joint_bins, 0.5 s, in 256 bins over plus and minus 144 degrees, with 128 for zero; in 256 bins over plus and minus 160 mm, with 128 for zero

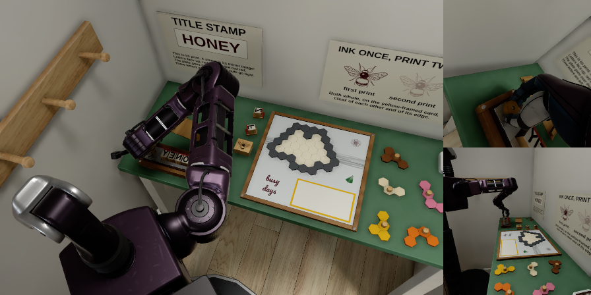R joints 100 39 -127 122 43 -76 121, 474 -147 40, 0 0 -100, 92 -40 0, 20, tips 13 21 105, 20 54 106, 5 53 105, -9 35 47, -18 35 43. Torso joints 672. Base. Camera -216 -122 980, 51 -19 -84, -49 -87 -10

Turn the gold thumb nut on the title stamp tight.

129 139 126 123 131 164 75 99 128 125 127 128 133 127 128 134 128 128 127 132 128 126 131 131 128 128 128
